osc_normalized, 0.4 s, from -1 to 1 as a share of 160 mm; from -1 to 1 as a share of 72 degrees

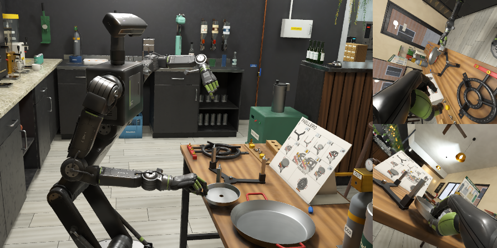R 452 -202 45, 72 14 -68, 67 12 73, 0, tips 19 43 123, 25 56 126, 10 56 126, -10 42 56, -22 42 51. L 404 428 312, 42 -3 -90, -14 98 -10, 17, tips 16 -24 124, 15 -70 125, 7 -44 74, -10 -40 66, -21 -39 59. Base. Camera 594 -1552 734, -16 95 -28, 98 18 5

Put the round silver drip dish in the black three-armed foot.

[0.008, -0.001, 0.015, -0.005, 0.001, 0.000, 1.00, 0.000, 0.000, 0.000, 0.000, -0.009, -0.006, -0.003, -0.004, -0.006, 0.000, 0.000, 0.000, 0.000, 0.000, 0.000, 0.002, -0.004, 0.001, 0.000, 0.000, 0.000, 0.64, 0.000, 0.000, 0.000, 0.000, 0.000, 0.000, 0.000, 0.000, 0.000, 0.000, 0.000, 0.000, 0.000, 0.000, 0.000, 0.000, 0.000, 0.000]
